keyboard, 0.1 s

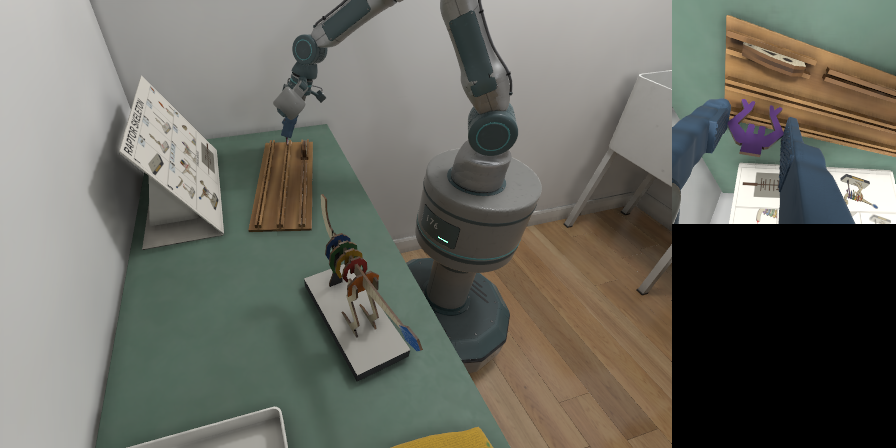R -149 555 1050, -32 94 -10, 7 -8 -99, 58. Camera 649, 0 66 75, 100 0 0

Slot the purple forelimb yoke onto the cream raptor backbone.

> d4 r18 s14 q3 x3
